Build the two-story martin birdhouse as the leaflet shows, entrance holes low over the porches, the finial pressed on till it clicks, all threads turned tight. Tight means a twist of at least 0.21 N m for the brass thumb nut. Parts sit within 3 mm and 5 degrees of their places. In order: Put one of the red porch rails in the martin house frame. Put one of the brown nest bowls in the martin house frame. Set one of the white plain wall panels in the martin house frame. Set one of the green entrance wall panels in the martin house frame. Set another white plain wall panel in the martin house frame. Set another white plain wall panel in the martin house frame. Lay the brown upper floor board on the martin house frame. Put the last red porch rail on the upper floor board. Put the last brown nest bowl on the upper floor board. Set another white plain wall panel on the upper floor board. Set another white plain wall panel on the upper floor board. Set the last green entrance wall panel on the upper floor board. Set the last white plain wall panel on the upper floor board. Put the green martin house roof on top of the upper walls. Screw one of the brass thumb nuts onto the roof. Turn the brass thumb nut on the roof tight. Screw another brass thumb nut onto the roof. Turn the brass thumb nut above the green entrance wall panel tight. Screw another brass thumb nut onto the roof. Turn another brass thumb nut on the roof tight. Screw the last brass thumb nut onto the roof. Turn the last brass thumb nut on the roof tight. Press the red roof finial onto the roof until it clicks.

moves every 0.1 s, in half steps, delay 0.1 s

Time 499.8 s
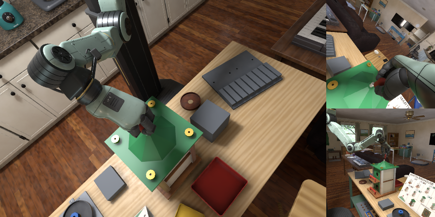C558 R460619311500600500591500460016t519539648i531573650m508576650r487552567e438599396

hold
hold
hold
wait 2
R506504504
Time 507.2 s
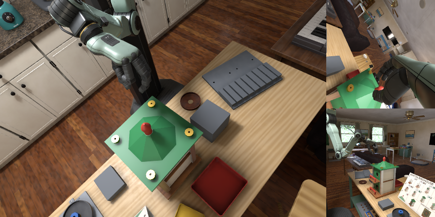C558 R457610340507591459590477464042t520526648i531587650m508587650r487548579e438620433

hold
hold
hold
hold
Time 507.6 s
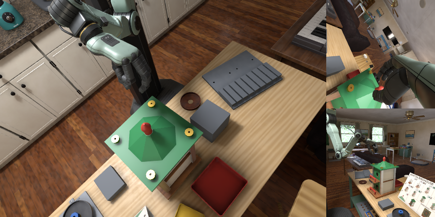C558 R457610340507591459590477464042t520526648i531587650m508587650r487548579e438620432

hold
hold
hold
hold
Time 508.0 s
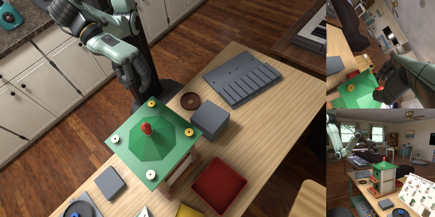C558 R457610340507591459590477464042t520526648i531587650m508587650r487548579e438620432

done
